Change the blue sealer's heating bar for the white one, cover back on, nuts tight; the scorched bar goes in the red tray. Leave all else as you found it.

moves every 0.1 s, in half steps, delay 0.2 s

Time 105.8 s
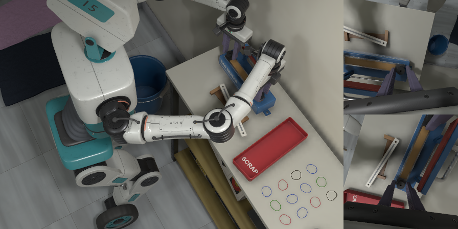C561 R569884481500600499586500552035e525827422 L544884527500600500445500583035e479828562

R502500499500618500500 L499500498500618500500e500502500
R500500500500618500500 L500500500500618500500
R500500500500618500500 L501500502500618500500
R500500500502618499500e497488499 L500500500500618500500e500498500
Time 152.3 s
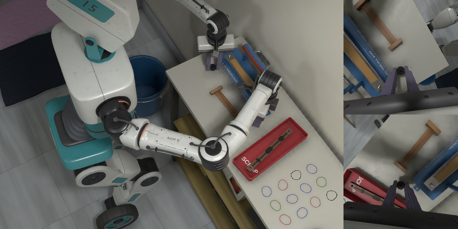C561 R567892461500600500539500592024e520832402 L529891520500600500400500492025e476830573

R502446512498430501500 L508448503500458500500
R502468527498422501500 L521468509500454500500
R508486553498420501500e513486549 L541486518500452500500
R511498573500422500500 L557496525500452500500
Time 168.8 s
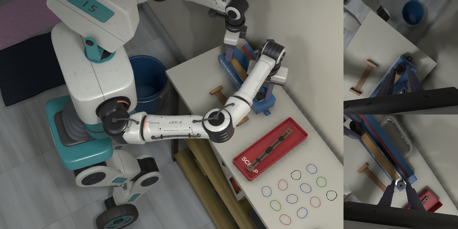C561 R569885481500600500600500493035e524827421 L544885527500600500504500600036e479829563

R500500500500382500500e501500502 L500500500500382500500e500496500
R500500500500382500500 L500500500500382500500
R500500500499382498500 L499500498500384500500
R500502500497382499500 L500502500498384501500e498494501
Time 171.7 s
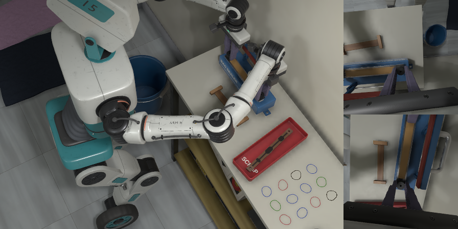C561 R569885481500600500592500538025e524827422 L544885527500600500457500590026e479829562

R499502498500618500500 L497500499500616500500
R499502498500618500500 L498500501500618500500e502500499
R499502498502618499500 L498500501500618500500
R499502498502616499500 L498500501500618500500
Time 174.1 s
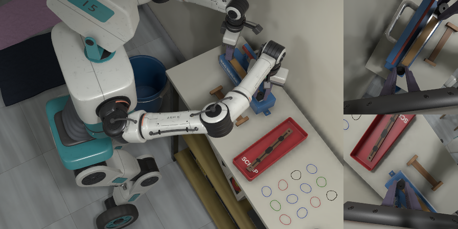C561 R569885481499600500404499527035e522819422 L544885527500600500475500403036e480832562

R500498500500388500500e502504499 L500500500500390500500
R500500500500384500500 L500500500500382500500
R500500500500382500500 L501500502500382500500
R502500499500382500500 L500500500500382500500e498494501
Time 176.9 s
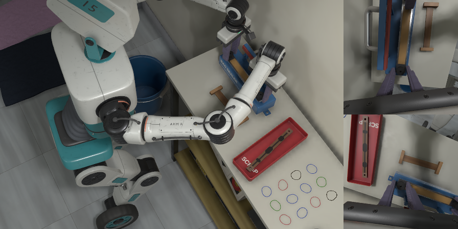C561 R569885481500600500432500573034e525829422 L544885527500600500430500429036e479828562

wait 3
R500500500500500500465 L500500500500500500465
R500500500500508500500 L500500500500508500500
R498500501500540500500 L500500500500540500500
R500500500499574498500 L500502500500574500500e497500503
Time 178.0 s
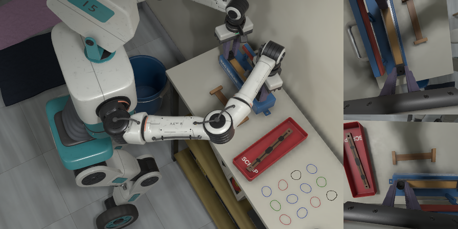C561 R569885481500600500485500599024e525828421 L544885527500600500402500480026e479828562

R500500500500618500500 L499502498500618500500
R500500500500616500500 L499502498500618500500
R500500500500616500500 L499502498500616500500
R500500500500618500500 L497502499500616500500e501500502
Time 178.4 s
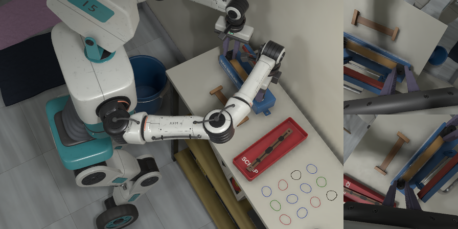C561 R569885481500600500558500581024e524828422 L544885527500600500416500554026e479829563

R500500500500618500500 L497502499500618500500
R500500500500616500500 L497502499500618500500
R500500500500616500500e496486500 L497502499500616500500
R500502500500618500500 L497502499500616500500
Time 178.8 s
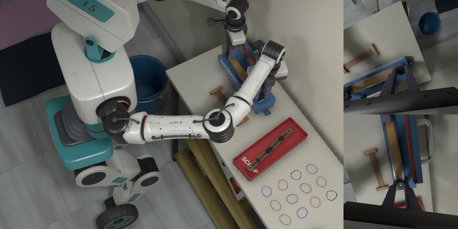C561 R569885481500600500600500507024e524827422 L544885527500600500489500599026e479829563

R500502500502618499500 L498502501500618500500e502498499
R500502500502616499500 L498502501500618500500
R500502500500616500500 L498502501500618500500
R500502500502616499500 L498502501500616500500
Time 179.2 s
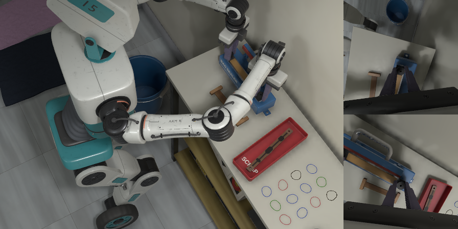C561 R569885481500600500560500420024e524824422 L544885527500600500577500564026e479830563

R500502500502618499500 L498502501500616500500e502500499
R500502500500618500500 L498502501500616500500
R500502500502616499500 L500502500500618500500
R500502500501616497500 L500502500500618500500
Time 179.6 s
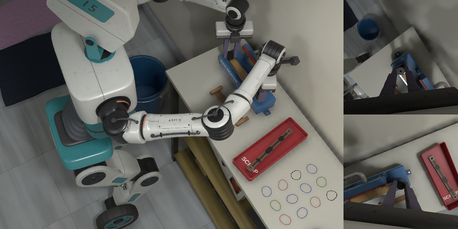C561 R569885481499600500476499403024e523823422 L544885527500600500598500481026e480831562

R500502500499618498500e495486498 L500502500500616500500e497500503
R498502501499618498500 L500502500500616500500
R498502501499616498500 L500502500500618500500
R500502500499612498500 L500502500500614500500
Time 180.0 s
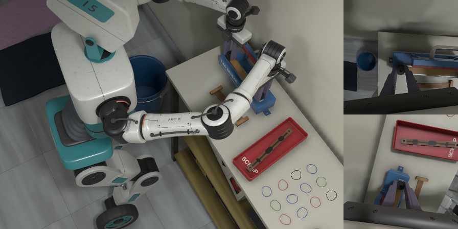C561 R569885481499600500410499457024e523821423 L544885527500600500548500412026e480831562

R500502500499590498500 L500502500500592500500e500498500
R500502500499562498500 L500502500500566500500
R500502500499532498500 L500502500500536500500
hold
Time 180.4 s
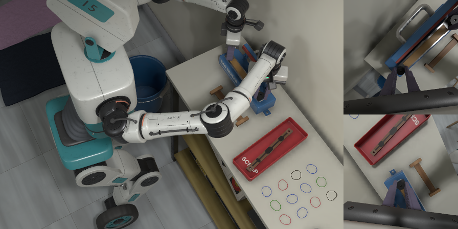C561 R569885481499600500404499529024e522820423 L544885527500600500474500403026e480831562

hold
R500502500499498498511 L500502500500498500510
R500502500499492498500 L500502500500492500500
R500502500499464498500 L500502500500464500500
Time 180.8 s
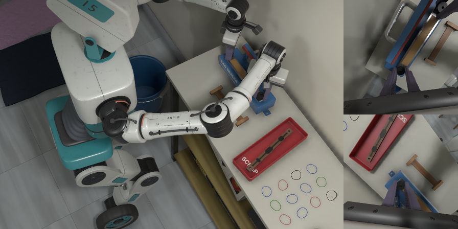C561 R569885481499600501407499538024e522819422 L544885527500600500464500407026e480831562

R500500500499432498500 L500502500500432500500
R500500500499406498500 L500502500499406498500
R500500500500390500500 L500500500499390498500e500494504
R502498499500384500500 L500500500500382500500
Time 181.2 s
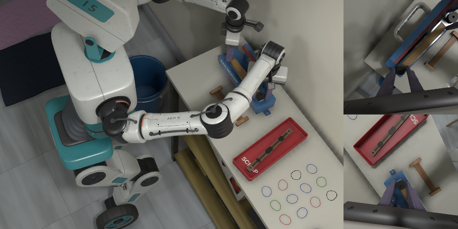C561 R569886481500600500401500512035e523820422 L544886527500600500490500401036e480832562

R502500499500382500500e500502500 L500500500500382500500
R500500500500382500500 L500500500500382500500
R498498501499382498500 L501500502500382500500e501494497
R500500500499382498500 L500500500500382500500
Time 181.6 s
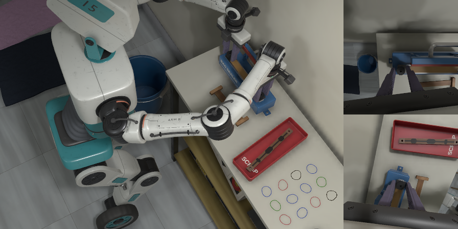C561 R569886481500600500434500425035e523822422 L544886527500600500576500435036e479832563

R502500499500382500500 L500500500500382500500
R500500500500382500500 L500500500498382501500
R500502500500382500500 L500500500498382501500e500496500
R500500500500382500500 L500500500500382500500
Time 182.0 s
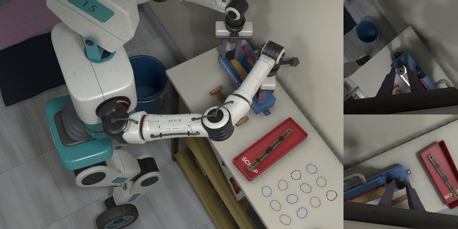C561 R569885481500600500517500401035e524824421 L544885527500600500598500519036e479831563

R500500500500384500500 L500500500500382500500
R500500500500384500500 L499500498500382500500e499494498
R500500500500382500500 L500500500501382502500
R500500500499382498500 L500500500500382500500
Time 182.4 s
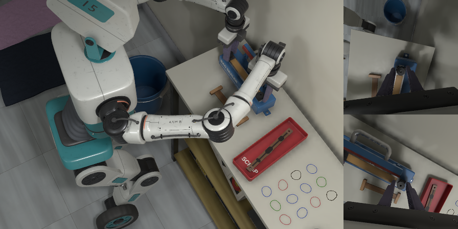C561 R569886481500600500587500451035e524826421 L544886527500600500547500588036e479830563

R500502500499382498500 L500500500500384500500e498496501
R500500500498382501500 L500500500498384501500
R500500500498382501500 L500500500500382500500
R500500500500382500500e501500502 L500500500500382500500e498494501
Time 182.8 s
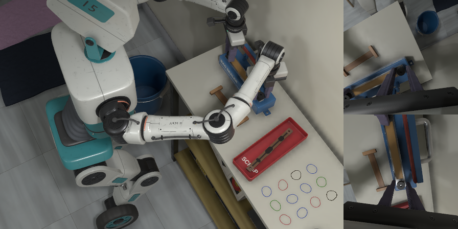C561 R569886481500600500593500537035e524828421 L544885527500600500461500592036e479829562

R500500500500382500500 L500500500500382500500
R500498500500382500500 L500500500500382500500
R500500500498382501500 L500500500500382500500e498494501
R500502500498384501500 L500500500500382500500
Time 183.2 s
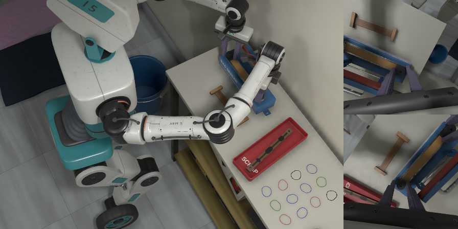C561 R569885481500600500529500596035e525829421 L544885527500600500404500528036e479829562

R500500500500388500500 L500500500499386498500
R500500500500410500500 L500500500500408500500
R500500500500440500500 L500500500500434500500
R500500500500470500500 L500500500500464500500
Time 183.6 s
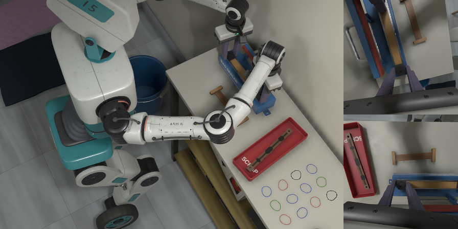C561 R569885481500600500448500585035e525830422 L544886527500600500416500446036e479828562

R500500500500490500500 Le498492501
L500500500
L500500500500500500500
hold
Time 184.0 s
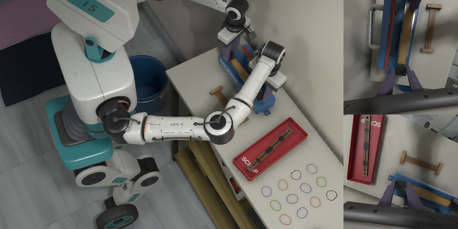C561 R569886481500600500432500573035e525830422 L544886527500600500431500428036e479828562

R500500500500500500465 L500500500500500500465
hold
R500500500500504500500 L500500500500504500500
R500500500500516500500 L500500500500516500500
R500500500500532500500 L499500498500532500500
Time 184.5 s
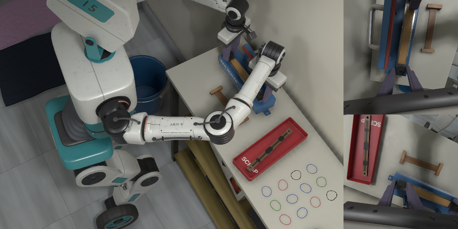C561 R569886481500600500433500574026e525830422 L544885527500600500430500429025e479827562

R500500500500560500500 L499500498500560500500
R500500500500584500500 L499500498500584500500
R500500500500596500500e498490501 L499500498500598500500
R500500500500600500500 L499500498500602500500
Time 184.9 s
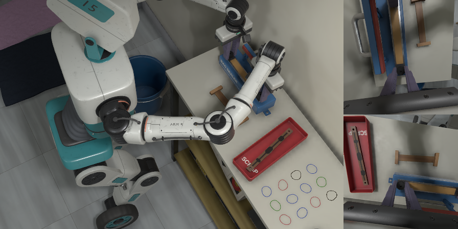C561 R569886481500600500469500595025e525830422 L544885527500600500407500464024e479828563

R500500500500602500500 L499500498500602500500e500500500
R500500500500602500500 L499500498500602500500
R500500500500602500500 L499500498500602500500
R500500500500602500500 L499500498500602500500
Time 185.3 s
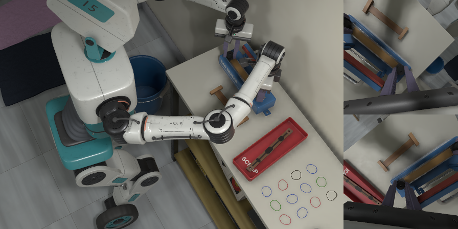C561 R569886481500600500535500594025e525828422 L544886527500600500404500529024e479829563

R500500500500602500500 L499500498500602500500e500498500
R500500500500604500500 L497500499500602500500
R500500500500604500500 L497500499500602500500
R499500498500604500500 L497500499500602500500
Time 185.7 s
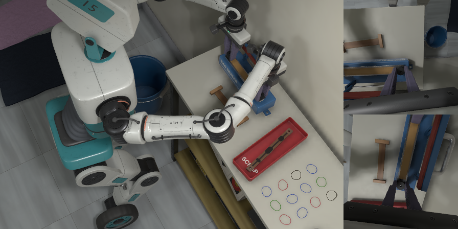C561 R569886481500600500593500536025e524827422 L544886527500600500460500591024e479829563

R499500498500602500500 L497500499500592500500
R499502498500592500500e497490499 L498500501500576500500e500496500
R500500500500564500500 L498500501500550500500
R500500500500538500500 L500500500500526500500
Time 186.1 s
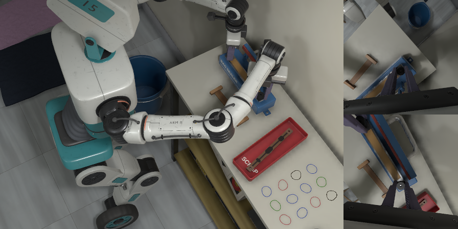C561 R569886481500600500596500474024e524827422 L544886527500600500517500599024e479831563

R500500500500520500500
hold
hold
L500500500500514500500
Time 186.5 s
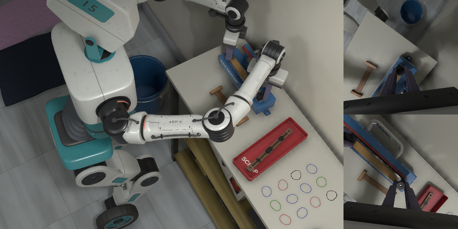C561 R569886481500600500589500454024e524826422 L544886527500600500531500595024e479830563

L500500500500526500500
L500500500500552500500
L500500500500578500500
L498500501500590500500
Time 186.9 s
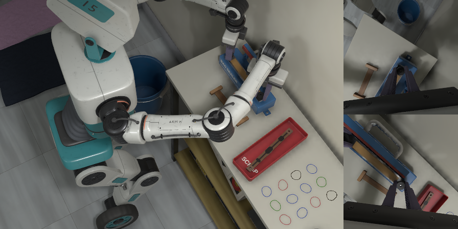C561 R569886481500600500588500453024e524826422 L544886527500600500547500588024e479830563

L498500501500588500500
L498500501500566500500e500494500
L500500500500542500500
hold
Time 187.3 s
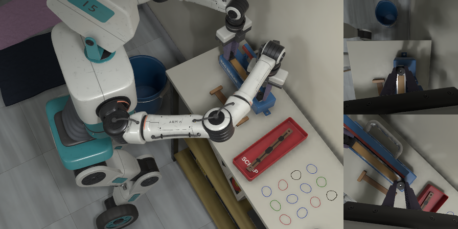C561 R569886481500600500588500453024e524826422 L544886527500600500585500552026e479831563

hold
L499500498500510500500
hold
hold
